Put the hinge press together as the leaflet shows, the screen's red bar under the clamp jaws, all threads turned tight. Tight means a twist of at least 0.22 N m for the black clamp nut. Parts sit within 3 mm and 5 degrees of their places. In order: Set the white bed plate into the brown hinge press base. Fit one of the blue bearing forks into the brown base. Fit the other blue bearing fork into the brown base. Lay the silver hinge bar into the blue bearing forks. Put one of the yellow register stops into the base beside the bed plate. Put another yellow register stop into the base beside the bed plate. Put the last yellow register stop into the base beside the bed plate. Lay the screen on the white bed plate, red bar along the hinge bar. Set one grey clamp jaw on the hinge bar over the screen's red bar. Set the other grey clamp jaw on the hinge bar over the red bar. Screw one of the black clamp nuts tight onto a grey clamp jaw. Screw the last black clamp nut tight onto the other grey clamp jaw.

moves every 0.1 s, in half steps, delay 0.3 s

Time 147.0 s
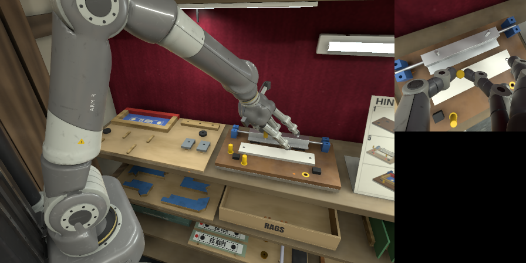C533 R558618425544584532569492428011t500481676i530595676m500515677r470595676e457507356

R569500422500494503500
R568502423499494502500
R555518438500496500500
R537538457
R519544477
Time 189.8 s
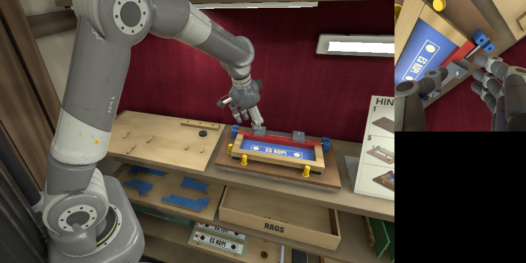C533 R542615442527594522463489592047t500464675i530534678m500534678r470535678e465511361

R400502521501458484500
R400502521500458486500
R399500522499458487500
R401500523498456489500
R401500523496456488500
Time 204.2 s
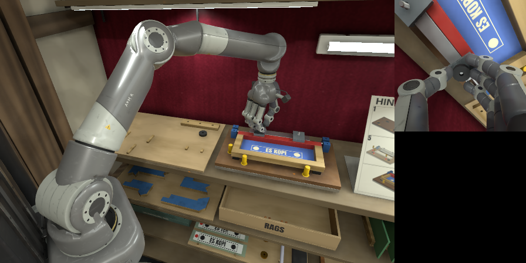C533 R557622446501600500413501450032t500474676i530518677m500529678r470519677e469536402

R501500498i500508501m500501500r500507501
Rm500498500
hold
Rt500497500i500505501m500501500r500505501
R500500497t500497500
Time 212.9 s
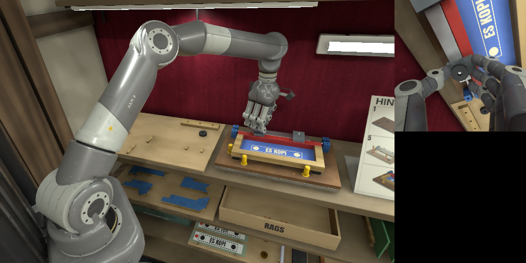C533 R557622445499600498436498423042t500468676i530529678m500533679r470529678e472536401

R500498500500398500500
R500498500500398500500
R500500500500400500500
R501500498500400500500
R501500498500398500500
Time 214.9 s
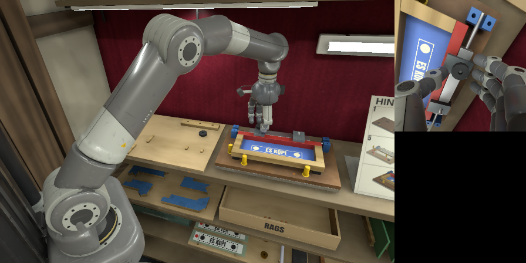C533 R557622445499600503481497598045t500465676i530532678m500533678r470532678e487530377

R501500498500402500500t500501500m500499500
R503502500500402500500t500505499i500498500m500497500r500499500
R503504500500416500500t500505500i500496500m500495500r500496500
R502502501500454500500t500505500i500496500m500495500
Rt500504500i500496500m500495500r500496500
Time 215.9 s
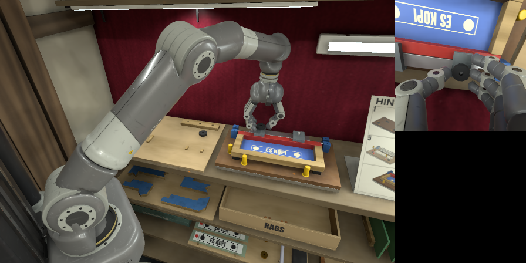C533 R557622445497600501403497523034t500471676i530528678m500528678r470529678e493534374

Rt500508498i500495499m500492498r500495499
hold
Rt500507498m500491498
Rt500508498i500498500m500490498r500498500
R498498499500512500500i500498500
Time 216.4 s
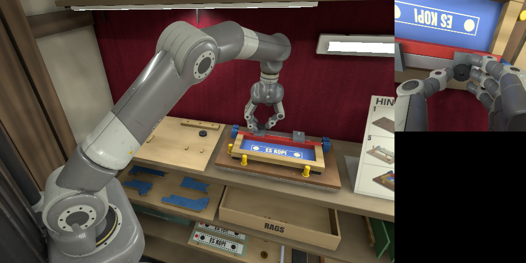C533 R557622445497600501403497523029t500476674i530523677m500528678r470523677e493534373

R498500499500550500500
R500500497500584500500t500508498i500498500m500489498r500498500
R498500499500596500500
R498500499500598500500
R497500498500598500500m500489498
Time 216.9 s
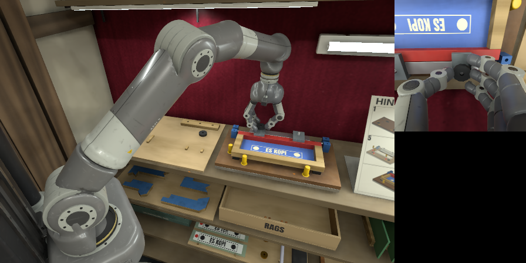C533 R557622445497600502412497547029t500476675i530520677m500528678r470521677e493533374

R496500499500596500500t500505499i500501500m500491498r500501500
R496500499500596500500t500503499i500502500r500502500
R497500500500598500500t500501500i500503501m500492498r500503501
R497500500499598502500m500493498r500503501
R497500500499598502500m500492498
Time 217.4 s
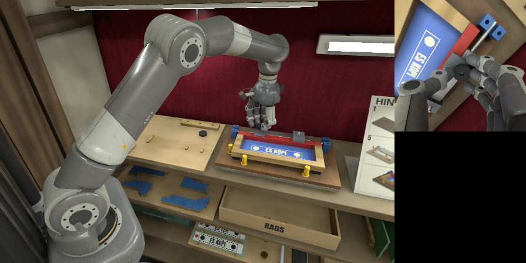C533 R557622445500600503495497600029t500476675i530520677m500528679r470520677e486529377

R497500500500598500500t500503499r500501500
R497500500500600500500
R497500500500602500500
R497500500500602500500
R499500502500602500500
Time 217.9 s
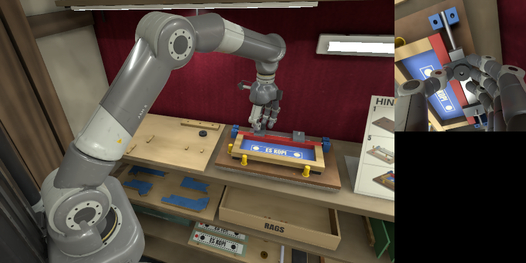C533 R556622445502600503572497569030t500475675i530522678m500528679r470523677e482528381

R499500502500602500500
R499500502500602500500m500492498
R499500502500602500500r500499500
R500500503499602502500
R500500503499602502500
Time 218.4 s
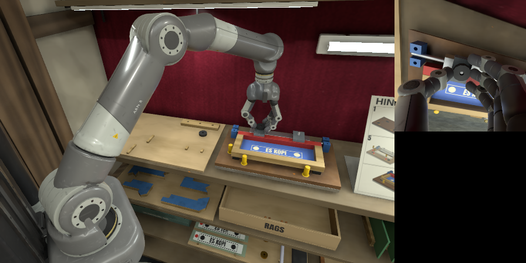C533 R556622445503600500597497478030t500475675i530522678m500528679r470523677e478529387

R502500501500602500500
R500500500500602500500
R500500500500602500500
R502500501500602500500e496512517
R500500500500602500500
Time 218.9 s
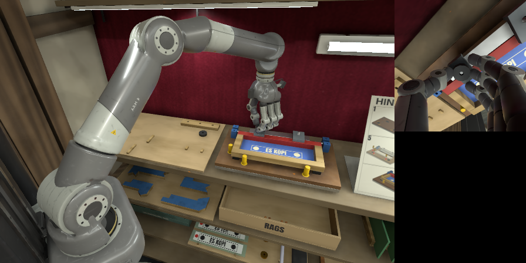C533 R556622446501600498535498406030t500475675i530522678m500528679r470522677e475532394

R500500500500602500500
R500500500500602500500t500504499
R501500498499600502500t500505499
R501500498499570502500
R500500500500528500500
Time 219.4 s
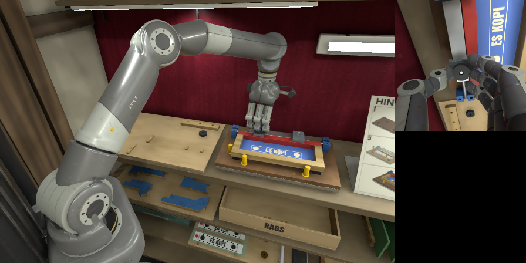C533 R557622446498600498434498425030t500475676i530522678m500527679r470522677e472536400

Rt500504499
R500500500500500500500m500493498r500501500
Rt500503499m500494499
Rt500501500m500497500
Rt500499500m500501500
R498500499t500498500i500502500m500502500r500501500
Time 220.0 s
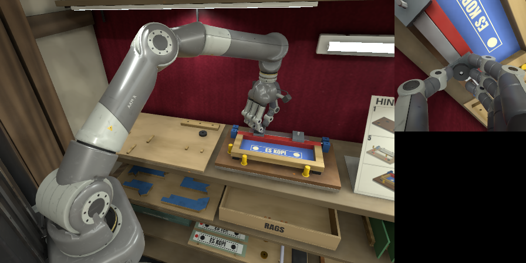C533 R557622446497600499414497450031t500474676i530522678m500528679r470523677e472538402

Rt500497500i500504500m500503500r500503500
Rt500496500i500505500m500504500r500504500
Rt500496500i500504500m500502500r500504500
Ri500503500m500500499r500503500
Ri500503500r500502500
Rm500499499r500502500
Rt500498500i500502501r500503501
Rt500496500i500504501m500502500r500504501
R500500497500498500500i500503500
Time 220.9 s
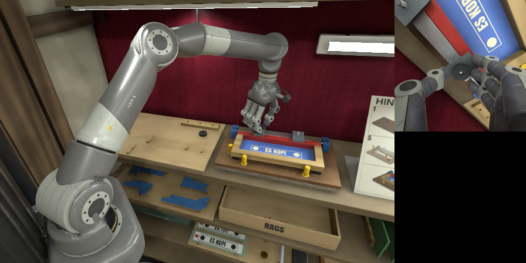C533 R557622446497600499414497450038t500469676i530529678m500530678r470528677e471537402

R498498496500468500500
R498496496500424500500
R500496497500398500500i500501500r500501500
R500498500500392500500
R500498500501392498500
R500498500501394498500
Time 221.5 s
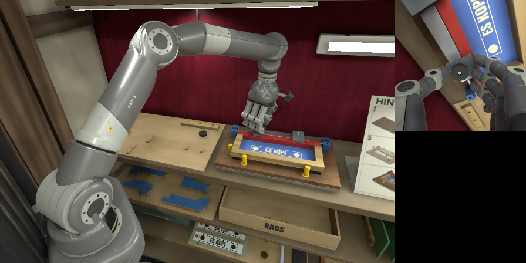C533 R556622445498600498431497428044t500465676i530532678m500532678r470532678e472536400

R500498500500394500500
R500502500500392500500
R502500501500392500500
R501498498500394500500
R500500500500396500500
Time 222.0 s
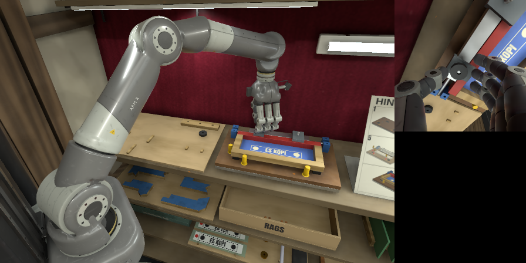C533 R556622445501600498537497407044t500465676i530532678m500532678r470532678e475532392

R500500500500398500500
R500498500500398500500
R500500500502398501500
R500500500502398501500
R501500498500398500500
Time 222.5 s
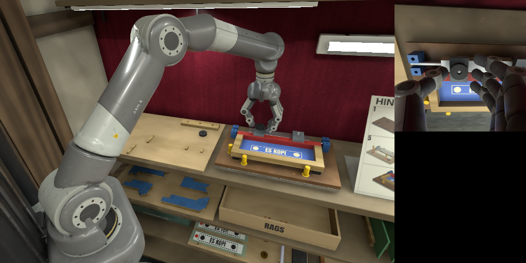C533 R557622445503600500599497483044t500465676i530532678m500532678r470532678e479529386

R500500500500398500500
R500500500500398500500
R500498500500398500500
R500498500500400500500
R500500500500402500500
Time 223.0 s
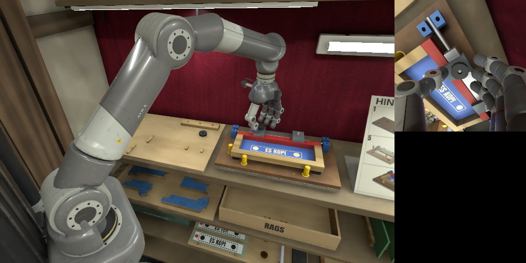C533 R557622445502600502575497566044t500465676i530532678m500532678r470532678e482529381

R498502499500404500500
R498502499500404500500
R500500500500402500500
R500500500500402500500
R500500500500402500500
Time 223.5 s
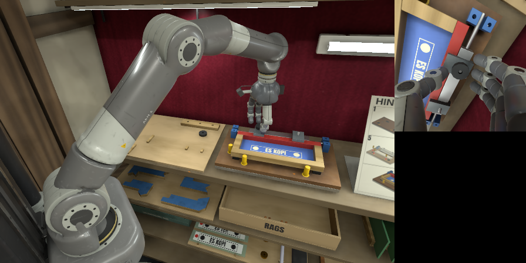C533 R556622445499600503489497599044t500465676i530532678m500532678r470532678e487530377

R500500500500402500500
R500500500500404500500t500502500i500499500m500499500r500498500
R503502500500404500500t500506498i500497499m500497499r500497499
R503504500500418500500t500506500i500495500m500495500r500494500
R503504500500456500500t500505500m500495500
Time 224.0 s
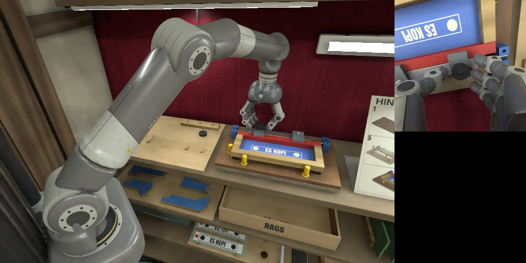C533 R556622445497600502413497549044t500465676i530532678m500532678r470532678e492532374

Rt500503500i500496500m500496500r500496500
R500498500t500501500i500501500m500499500r500500499
Rt500503499i500499500m500498499r500499499
Rt500507498i500498499m500496499r500497499
Rt500509497i500496499m500495498r500496499
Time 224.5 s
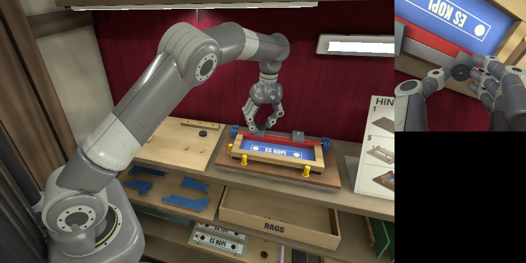C533 R557622445497600500400497494034t500471676i530528678m500528678r470527678e494534373

Rt500507498i500497499
Rt500507498i500496499m500493498r500497499
Ri500497500
R500498500500516500500m500492498r500498500
R500498500500554500500t500507498r500498500
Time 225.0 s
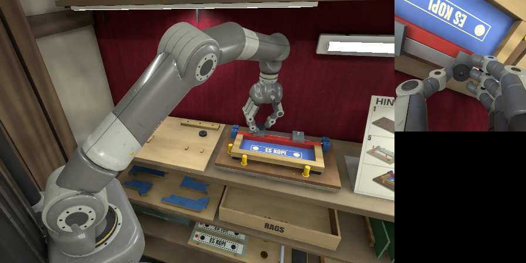C533 R557622445497600500400497494031t500475674i530524677m500528678r470523676e494534373

R501498498500586500500t500507498i500499500m500491498
R500500497500596500500t500508498i500498499m500490498r500498500
R498500499500598500500r500498500
R498498499500598500500i500498500m500489498
R498500499500598500500
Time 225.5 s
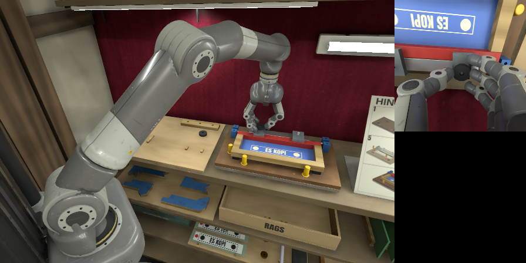C533 R557622445497600501408497540029t500476674i530522677m500528678r470521676e493534374

R498500499500598500500r500499500
R498500499500598500500
R497500500500598500500t500506498
R497500500500596500500t500505499m500490498
R497500500500596500500t500504499i500501500m500491498r500501501
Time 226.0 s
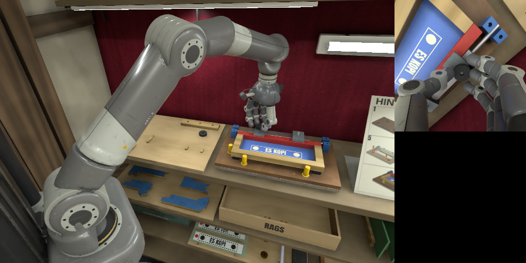C533 R556622445499600503479497598029t500477675i530520677m500529679r470519676e488530376

R497500500500598500500
R499500502500600500500t500503499m500492498
R499500502500600500500i500501500r500501500
R500500500500602500500t500502499r500501500
R500500500500602500500t500502500i500501501
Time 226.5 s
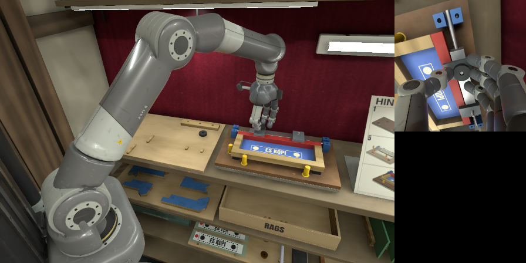C533 R556622445502600502573497568029t500476675i530521677m500528679r470519677e482528381

R499500502500602500500t500503499m500491498
R499500502500602500500t500505499
R499500502500602500500t500505499
R500500503500604500500t500504499m500493498
R502500501500606500500t500503499
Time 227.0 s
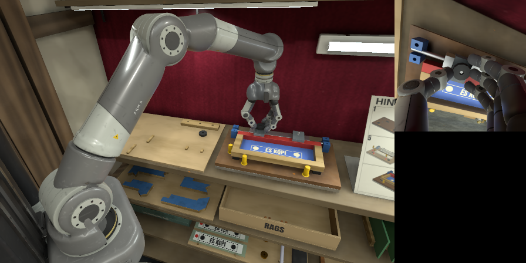C533 R556622446503600500599497486029t500475675i530522678m500528679r470520677e478529386

R502500501500608500500t500502500
R502500501500608500500i500501500m500494499r500501501
R502500501500606500500t500502500
R503500500500606500500m500495499e496512517
R501500498500608500500t500501500i500501500r500501500
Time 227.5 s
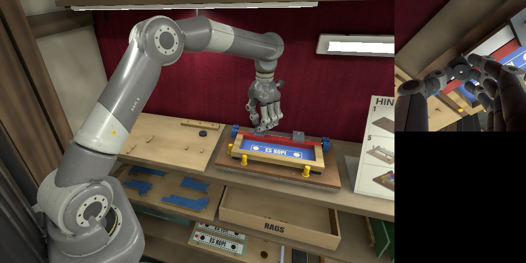C533 R556622446501600498540498408029t500475676i530522678m500527678r470520677e475532393

R501500498500608500500m500496499
R501500498499606502500i500501500r500501500
R502502497499604502500
R502502497500570500500m500497499
R501500498500526500500r500501500
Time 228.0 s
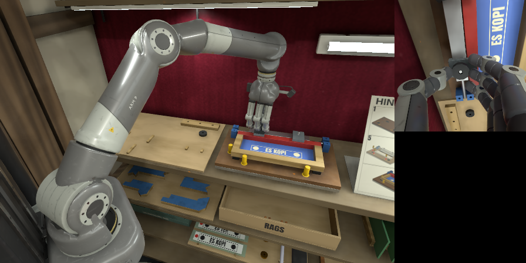C533 R556622446498600498441498419030t500473676i530523678m500526679r470522678e473535399

Rt500501499
Ri500501500
Rm500498499
Rt500501500i500501500m500499500
Rt500500501m500501500
R498500499t500498500i500501500m500502500r500502500
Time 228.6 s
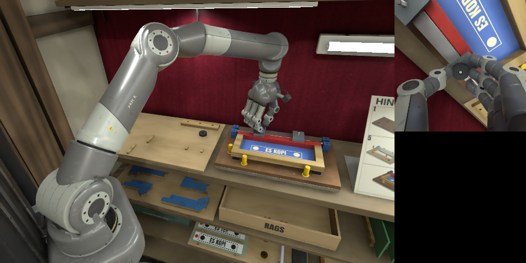C533 R557622446497600499414497450031t500473676i530525678m500527679r470523678e472538402

Rt500497500i500503500m500503500r500504500
Rt500496500i500504500m500505500r500505500
Rt500496500m500503500
Rm500501500r500503500
R500500500i500502500r500503500
R501500498t500497499i500504500m500502499r500504500
R502500497500498500500r500504500
R502498497500466500500
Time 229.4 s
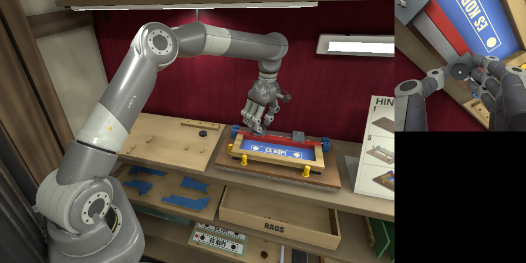C533 R557622446497600499414497450040t500468677i530529678m500531679r470528678e472537402

R501496498500424500500t500499500
R500496500501402498500
R500498500501398498500
R498500499500398500500
R500500500500400500500
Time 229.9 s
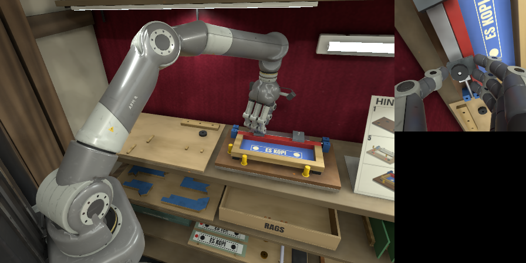C533 R557622445498600498439497421044t500465676i530532678m500533678r470533678e473536400

R500498500500400500500
R500498500500398500500
R500500500500398500500
R500500500501400498500
R500500500500400500500
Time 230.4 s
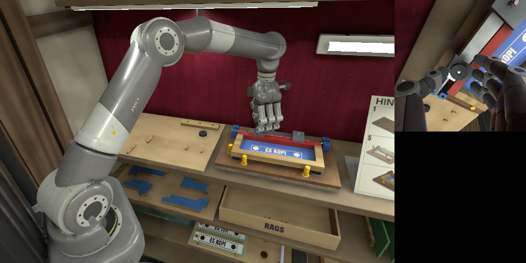C533 R557622445501600497532497405045t500465676i530532678m500533678r470533678e475533394

R501500498500398500500
R500500500500398500500
R498498499500400500500
R500500500502400501500
R500500500502398501500
